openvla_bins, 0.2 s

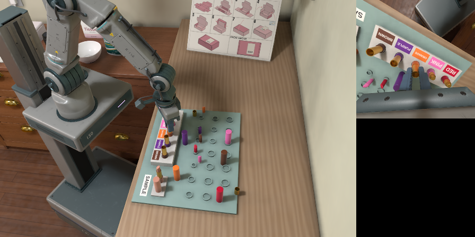R -31 27 1136, 7 69 72, -40 -64 65, 14. Camera 912, -6 -69 -72

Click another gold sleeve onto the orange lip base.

128 128 128 128 128 128 75
